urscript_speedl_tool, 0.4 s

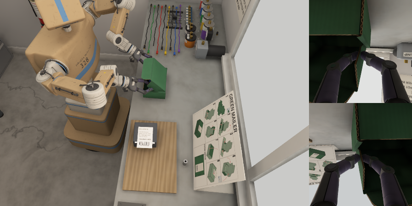R -7 1010 755, 87 49 12, -8 -11 99, 0, tips 0 -8 146, 0 8 147. L 11 1008 932, 82 49 -29, 28 11 95, 0, tips 0 7 145, 0 -8 146. Base. Camera 1101, 1 84 54, 100 -2 0

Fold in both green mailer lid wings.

speedl(in_tool([0.000, 0.000, -0.002, 0.00, 0.00, 0.00]), a=5) # right
rq_move(208) # right
set_thumb([0.000, -0.034, 0.001]) # right
set_index([0.000, 0.026, 0.000]) # right
speedl(in_tool([0.000, 0.000, 0.000, 0.00, 0.00, 0.00]), a=5) # left
rq_move(255) # left
set_thumb([0.000, 0.000, 0.000]) # left
set_index([0.000, 0.000, 0.000]) # left
set_base([0.000, 0.000, 0.000])
